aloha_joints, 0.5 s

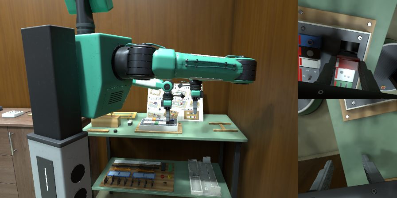R joints 81 55 -90 102 84 -84 -62, 579 -310 157, -1 0 -100, 94 34 -1, 56. L joints 78 -3 -96 71 80 -80 5, 574 -140 86, 0 0 -100, -94 -34 0, 44. Torso joints 667. Base. Camera -572 -627 459, 86 47 -20, 47 -88 -2
[1.357, -0.051, -1.683, 1.241, 1.392, -1.403, 0.093, 0.40, 1.413, 0.960, -1.565, 1.782, 1.461, -1.473, -1.088, 0.51, 0.667, 0.000, 0.000, 0.000]

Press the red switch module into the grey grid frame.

[1.310, -0.065, -1.702, 1.196, 1.361, -1.369, 0.073, 0.25, 1.412, 0.959, -1.565, 1.777, 1.461, -1.472, -1.091, 0.51, 0.666, 0.000, 0.000, 0.000]
